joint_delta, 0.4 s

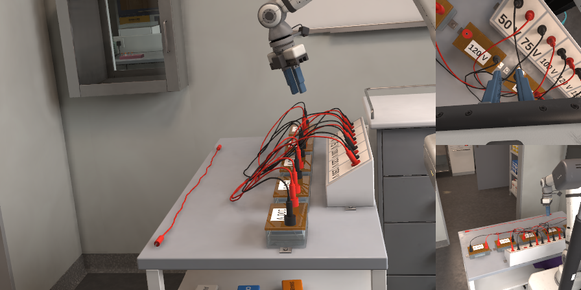R joints 9 21 100 -5 74 -57, 510 -90 226, -27 -5 -96, -75 64 18, 22. Torso joints 518. Camera 351 1624 516, 22 -94 -25, -97 -21 -9

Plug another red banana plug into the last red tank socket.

R487641299362572433500
